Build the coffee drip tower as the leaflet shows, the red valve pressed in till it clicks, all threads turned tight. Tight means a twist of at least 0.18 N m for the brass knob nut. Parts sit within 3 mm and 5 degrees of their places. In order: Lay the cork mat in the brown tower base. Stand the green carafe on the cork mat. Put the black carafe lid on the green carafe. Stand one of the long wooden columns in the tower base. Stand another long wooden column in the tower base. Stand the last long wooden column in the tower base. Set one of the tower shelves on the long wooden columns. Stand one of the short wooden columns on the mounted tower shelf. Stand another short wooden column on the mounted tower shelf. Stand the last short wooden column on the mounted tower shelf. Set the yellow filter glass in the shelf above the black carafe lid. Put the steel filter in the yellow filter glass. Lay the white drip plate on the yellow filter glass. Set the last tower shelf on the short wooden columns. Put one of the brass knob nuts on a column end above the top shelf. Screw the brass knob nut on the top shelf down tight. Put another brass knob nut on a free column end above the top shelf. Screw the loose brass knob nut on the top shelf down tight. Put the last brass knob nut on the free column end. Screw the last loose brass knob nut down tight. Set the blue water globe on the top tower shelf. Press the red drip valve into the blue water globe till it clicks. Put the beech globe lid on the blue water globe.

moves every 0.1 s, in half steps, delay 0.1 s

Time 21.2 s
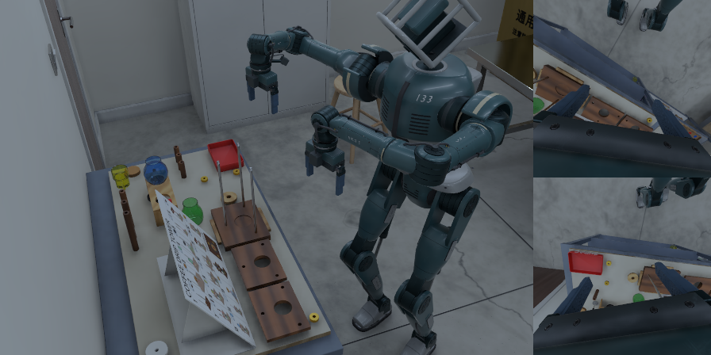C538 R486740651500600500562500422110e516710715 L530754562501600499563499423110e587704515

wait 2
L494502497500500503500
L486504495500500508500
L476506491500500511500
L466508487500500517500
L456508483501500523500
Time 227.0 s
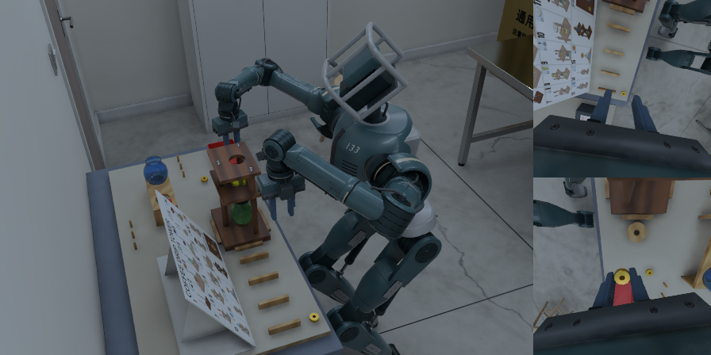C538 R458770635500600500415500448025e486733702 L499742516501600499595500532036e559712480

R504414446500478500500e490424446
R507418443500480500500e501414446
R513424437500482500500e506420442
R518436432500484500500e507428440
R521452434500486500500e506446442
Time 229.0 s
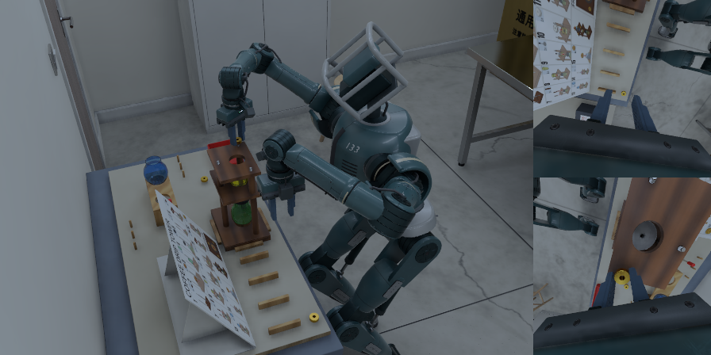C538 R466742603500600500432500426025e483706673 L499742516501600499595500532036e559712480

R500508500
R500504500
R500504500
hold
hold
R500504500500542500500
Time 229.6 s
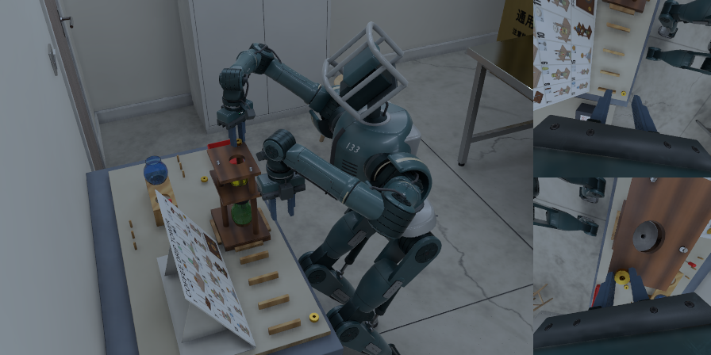C538 R466744603500600500432500426025e483706674 L499742516501600499595500532036e559712480

R500504500500584500500e513480501
R500504500500598500500
R500504500499602499500
R500504500499602499500e517478500
R500504500500600500500
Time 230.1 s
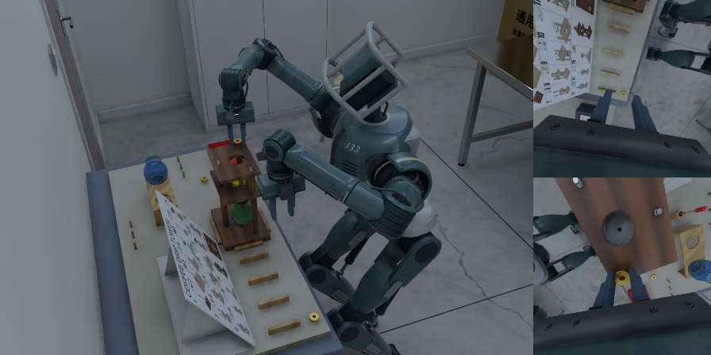C538 R466744603500600499400500496024e486703674 L499742516501600499595500532036e559712480

R500504500500600500500
R500504500500602500500
R500504500501602499500e521474495
R501504499501600499500
R501504499500602500500
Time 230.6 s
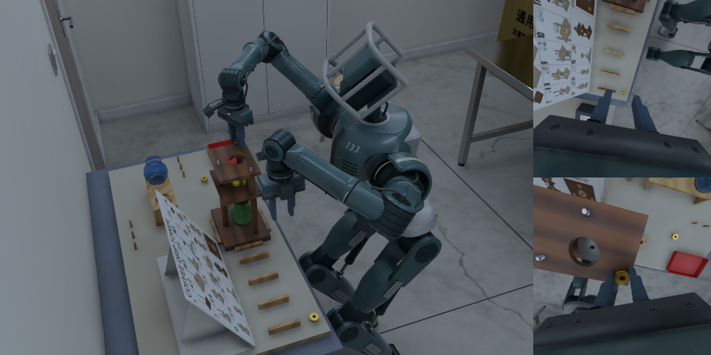C538 R466744603500600500438500579024e491696673 L499742516501600499595500532036e559712480

R501504499500602500500
R501504499500600500500e525474491
R501504499499600499500
R501504499499600499500e510490496
R501504499500600500500e500500500
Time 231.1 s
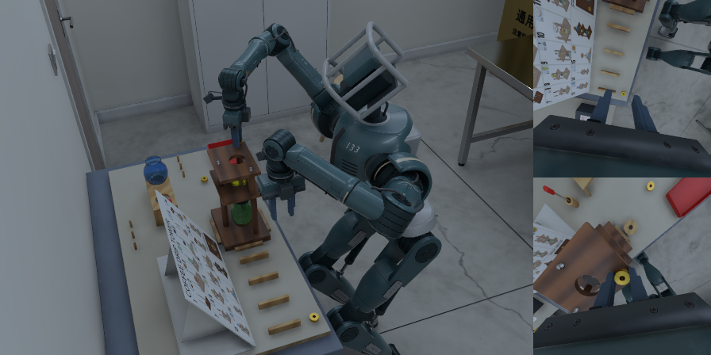C538 R466744603500600500529500596024e497690672 L499742516501600499595500532036e559712480

R501504499500600500500e501498499
R500504497499602499500e500500500
R500504497499602499500
R500504497500586500510
R500504497500516500507
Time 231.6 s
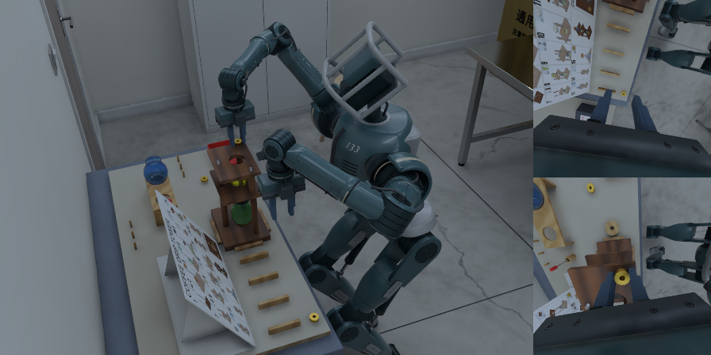C538 R466744603500600500594500534024e498689671 L499742516501600499595500532036e559712480

R499502499500438500500
R499498501500402500500
R500498500500398500500
R501500499500398500500
R500500500500396500500
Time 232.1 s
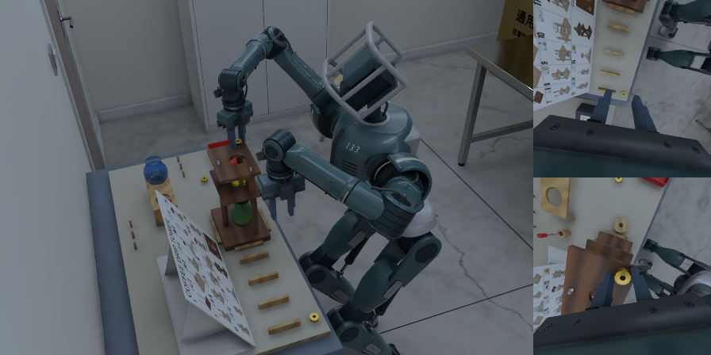C538 R466744603500600500564500577031e494692672 L499742516501600499595500532036e559712480

R500500500500398500500
R500498500500396500500e482520505
R500498500500396500500
R501500501500398500500
R500502500500396500500
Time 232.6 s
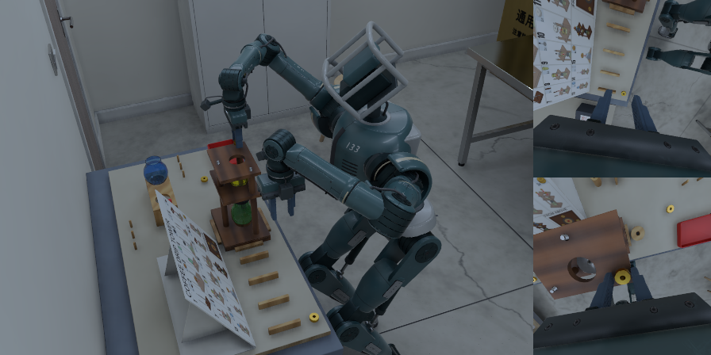C538 R466744603500600500462500593031e488699674 L499742516501600499595500532036e559711480

R500500500500398500500e487520499
R500498500500398500500
R500498500500398500500
R500500500500398500500
R500500500500398500500e489516497 L500500500
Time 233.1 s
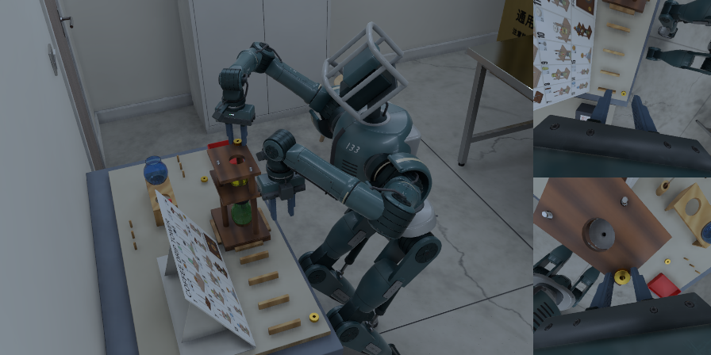C538 R466744603500600500402500521031e484706674 L499742516501600499595500532036e559712480

R500500500500396500500
R500500500500396500500e491512497
R500500500500398500500e499500499
R500500500501398501500
R500500500501398501500e501496499
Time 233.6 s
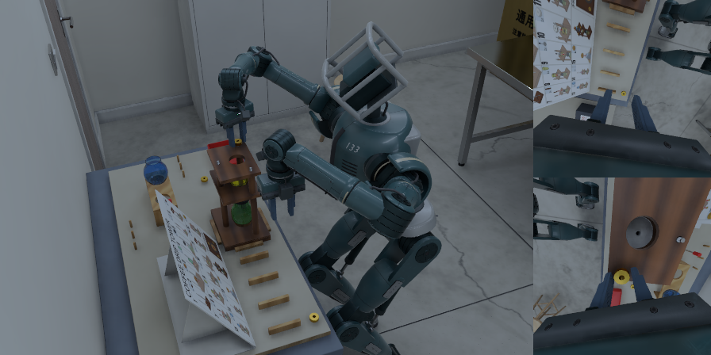C538 R466744603500600500428500431031e481709674 L499742516501600499595500532036e559712480

R500500500500398500500
R501498499500398500500e503496500
R500500500500412500488e506492500
R500498500500482500500
R500500500500560500500
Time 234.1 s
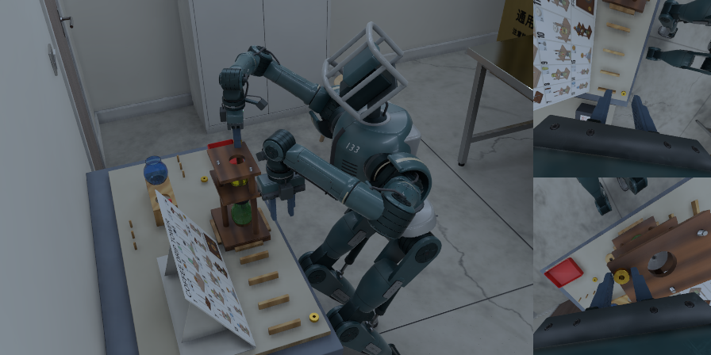C538 R466743603500600500504500400031e482708674 L499742516501600499595500532036e559712480

R500500500500598500500e513478501
R500500500500604500500
R501500499500604500500
R501500499500602500500e517478500
R500500500500604500494
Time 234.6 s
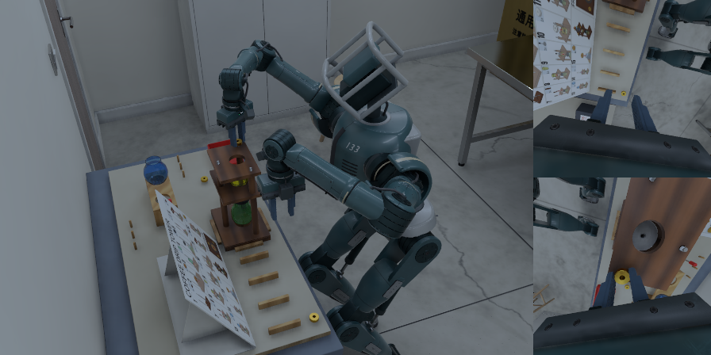C538 R466744603500600500431500427025e485704674 L499742516501600499595500532036e559712480

R500500500500604500500e518476501
R500500500500602500500
R500500500499602501500
R500500500500604500500e523476497
R500500500500602500500
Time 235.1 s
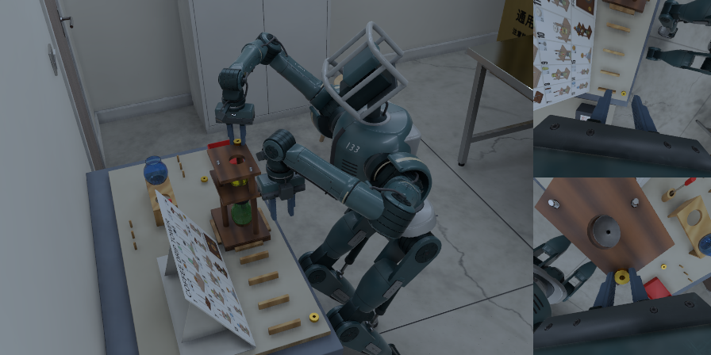C538 R466744603500600500401500517024e489698674 L499742516501600499595500532036e559712480

R500500500500602500500
R500500500500602500500e522472494
R501500499500602500500
R501500499500604500500
R501500499500604500500e513490495
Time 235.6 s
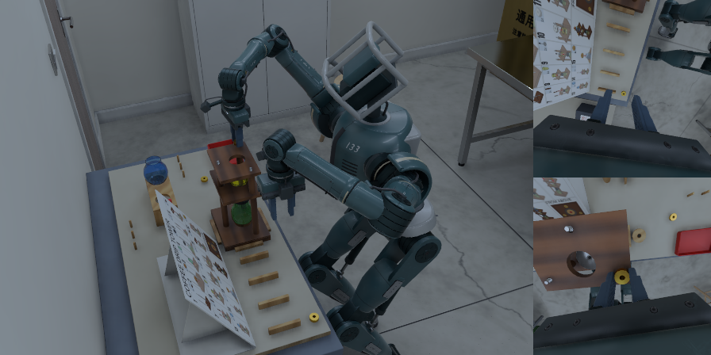C538 R466744603501600500468500595024e496691672 L499742516501600499595500532036e559711480

R501500499500602500500e503500500
R501500499500602500500e500502500
R501500499500602500500e499500501
R501500499500602500500e499502501
R501500499500602500500e501498499
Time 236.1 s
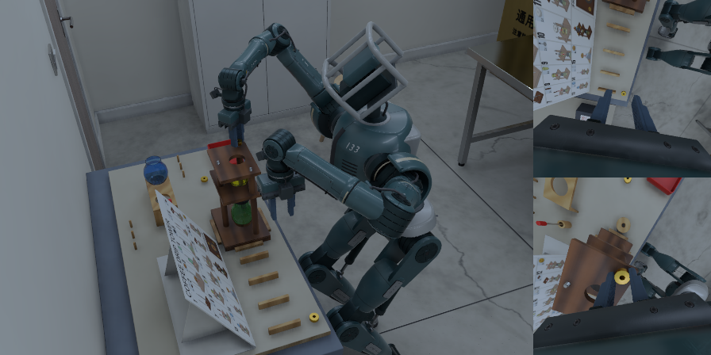C538 R466744603500600500561500579024e497689671 L499742516501600499595500532036e559712480

R501500499500602500500e500500500
R500500497500596500500
R500500497500558500500
R500500497499520501500
hold
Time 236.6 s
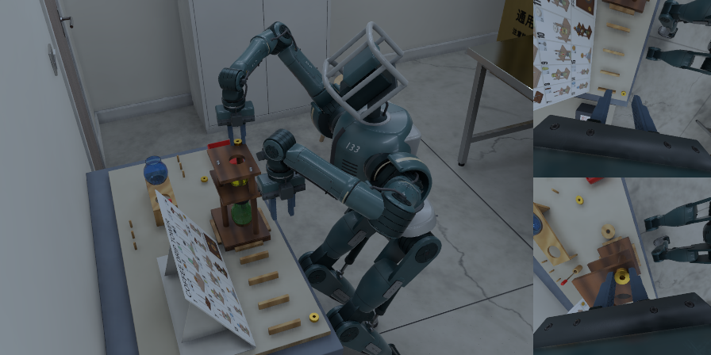C538 R466744603501600500599499517024e499688671 L499742516501600499595500532036e559712480

R500500497500500500500
hold
R500500497500492500510
R500500497500454500507
R500500500500416500500
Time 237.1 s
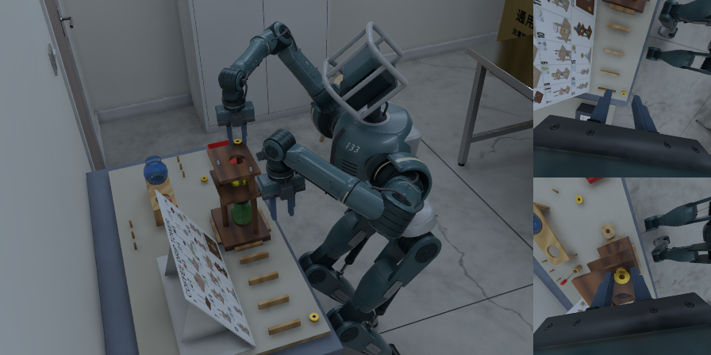C538 R466744603501600500598499522033e499688671 L499742516501600499595500532036e559712480

R499500501500398500500
R500500500500398500500
R500500500500398500500
R500500500500398500500
R500502500500396500500e482522505
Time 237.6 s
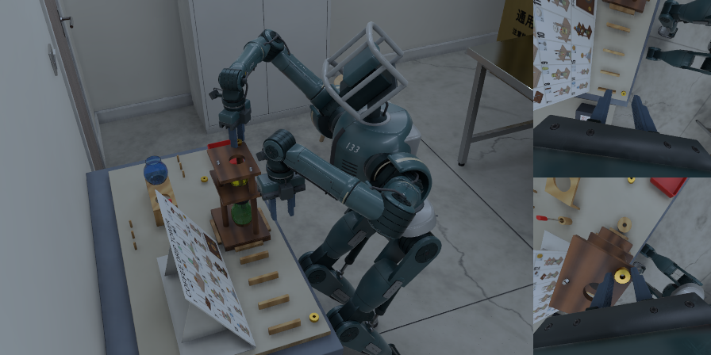C538 R466744603500600500539500592031e492695673 L499742516501600499595500532036e559712480

R500500500500398500500
R500500500500396500500
R499500501500396500500
R499500501500398500500e486518500
R500500500500398500500
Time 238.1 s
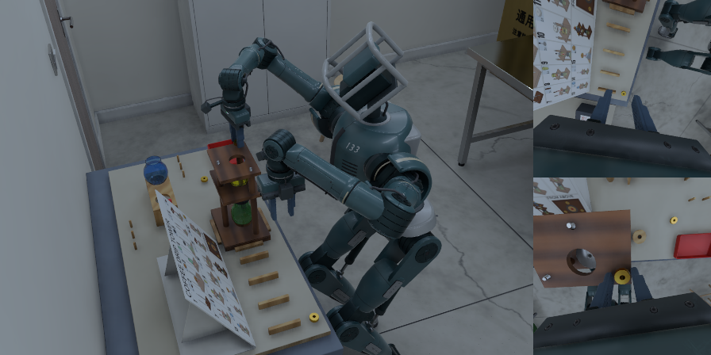C538 R466744603500600500446500584031e486702674 L499742516501600499595500532036e559712480

R501500499500396500500
R500502500500396500500
R500500500500396500500e489518497
R500500500500398500500
R500500500500398500500e491514497
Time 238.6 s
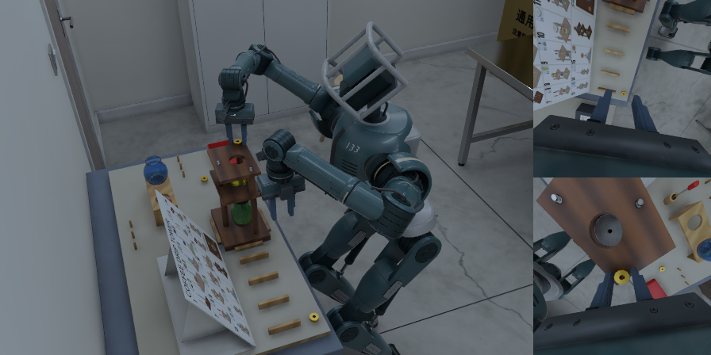C538 R466744603500600500401500511031e482707674 L499742516501600499595500532036e559712480

R500500500500398500500e499500499
R500500500500398500500
R500500500500396500500e501498499
R500502500500396500500e503496500
R501498499500396500500
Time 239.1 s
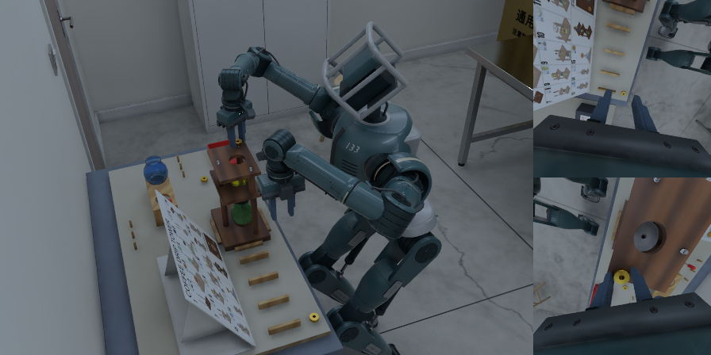C538 R466744603500600500443500418031e481709674 L499742516501600499595500532036e559712480

R500500500500398500500e499500499
R497500500500412500488
R500500500501482501500
R500502500500560500500e510486501
R501502499500598500500
